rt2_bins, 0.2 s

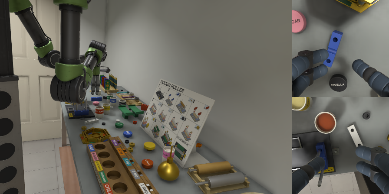R 363 -21 169, -2 -4 -100, -52 -85 5, 41, tips 0 -29 145, 12 28 147, -12 29 147. L 616 262 99, -5 -13 -99, 23 96 -13, 32, tips 0 25 146, 12 -24 146, -12 -24 146. Base. Camera -379 -850 456, 81 53 -26, 57 -82 10

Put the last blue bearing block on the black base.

0 136 87 140 124 127 122 172 128 128 128 128 128 128 128 128 128 132 115 110 140 124 106 191 128 128 128 128 128 128 128 128 128 128 128 128
